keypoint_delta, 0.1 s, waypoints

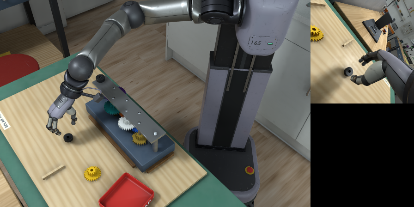R -274 790 628, 0 100 0, -76 0 -65, 41, tips 13 12 104, 20 66 105, 5 66 105, -8 34 55. Base. Camera 1730, 0 74 68, 100 -1 0

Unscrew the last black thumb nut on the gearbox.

R499501500497499497504499503t500501500i500500500m500500500r500500499 B502501491
